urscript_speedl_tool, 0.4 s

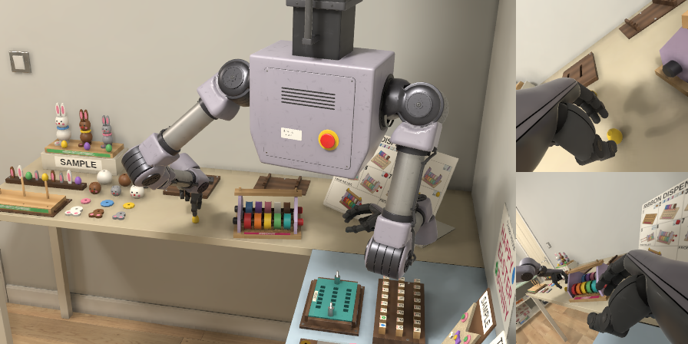R 265 903 1693, -91 40 9, 1 -20 98, 36, tips 15 21 124, 23 73 126, 5 72 125, -11 40 66, -27 38 59. L -209 999 1973, 0 100 -1, -4 -1 -100, 36, tips 15 -21 124, 23 -72 125, 5 -73 125, -11 -40 66, -27 -37 60. Base. Camera 1849, 0 40 92, 100 0 0

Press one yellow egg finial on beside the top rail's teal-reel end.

speedl(in_tool([0.000, 0.000, 0.000, 0.00, 0.00, 0.00]), a=5) # right
rq_move(159) # right
set_thumb([0.000, 0.000, 0.000]) # right
set_index([0.000, 0.000, 0.000]) # right
set_middle([0.000, 0.000, 0.000]) # right
set_ring([0.000, 0.000, 0.000]) # right
set_little([0.000, 0.000, 0.000]) # right
speedl(in_tool([0.000, -0.001, 0.059, 0.02, 0.00, 0.00]), a=5) # left
rq_move(158) # left
set_thumb([0.000, 0.000, 0.000]) # left
set_index([0.000, 0.000, 0.000]) # left
set_middle([0.000, 0.000, 0.000]) # left
set_ring([0.000, 0.000, 0.000]) # left
set_little([0.000, 0.000, 0.000]) # left
set_base([0.000, 0.000, 0.000])
